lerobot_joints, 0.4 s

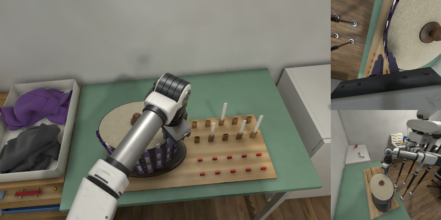R joints -85 101 81 119 81 92 21, 630 187 241, 6 7 -100, 83 55 9, 16. Torso joints 685. Base. Camera 258 189 868, 61 0 -79, -7 -100 -6
{"j1.pos": -85.4, "j2.pos": 101.0, "j3.pos": 80.9, "j4.pos": 119.1, "j5.pos": 81.1, "j6.pos": 92.0, "j7.pos": 21.5, "grip.pos": 14, "t1.pos": 685.5, "forward.pos": 0.0, "left.pos": 0.0, "turn_left.pos": 0.0}

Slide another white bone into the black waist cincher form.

{"j1.pos": -75.7, "j2.pos": 104.1, "j3.pos": 79.0, "j4.pos": 113.6, "j5.pos": 77.2, "j6.pos": 94.2, "j7.pos": 22.5, "grip.pos": 20, "t1.pos": 685.5, "forward.pos": 0.0, "left.pos": 0.0, "turn_left.pos": 0.0}
